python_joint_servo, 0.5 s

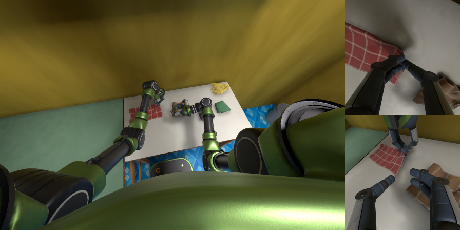R joints 13 -1 95 74 -106 32, 509 -106 106, 50 66 -56, 68 -70 -22, 32, tips 0 -25 145, 12 24 147, -12 24 147. L joints -20 29 65 24 -72 125, 631 2 51, 0 16 -99, 33 -93 -15, 0, tips 0 7 146, 12 -3 148, -12 -3 146. Torso joints 647. Base. Head -11 63. Camera 96 -13 853, 44 -9 -89, -19 -98 0
right.servo_j([0.222, -0.026, 1.659, 1.286, -1.853, 0.567])
right.gripper.move(0.032)
right.move_thumb(0.000, -0.025, 0.145)
right.move_index(0.012, 0.024, 0.147)
right.move_middle(-0.012, 0.024, 0.147)
left.servo_j([-0.343, 0.499, 1.138, 0.411, -1.258, 2.179])
left.gripper.move(0.000)
left.move_thumb(0.000, 0.007, 0.146)
left.move_index(0.012, -0.003, 0.148)
left.move_middle(-0.012, -0.003, 0.146)
torso.move(0.647)
base.move(0.000, 0.000, 0.000)
head.move(-0.192, 1.098)

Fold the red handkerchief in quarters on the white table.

right.move_thumb(0.000, -0.026, 0.145)
left.servo_j([-0.345, 0.421, 1.358, 0.389, -1.344, 2.095])
left.move_thumb(0.000, -0.006, 0.139)
left.move_index(0.012, 0.009, 0.142)
left.move_middle(-0.012, 0.005, 0.142)
head.move(-0.193, 1.098)
